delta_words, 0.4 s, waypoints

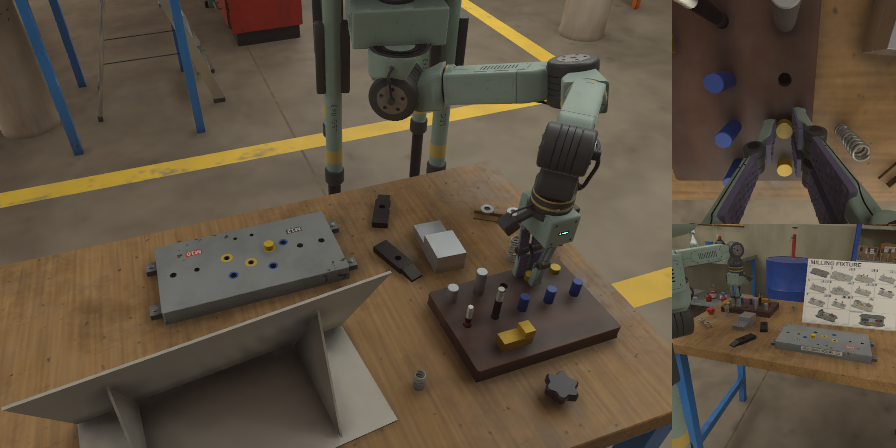R 318 682 674, 0 100 0, -31 0 95, 16. Base. Camera 731, -2 65 76, 100 2 0

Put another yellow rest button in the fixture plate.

R left 11 up 27 away 2 close 8 B500500500
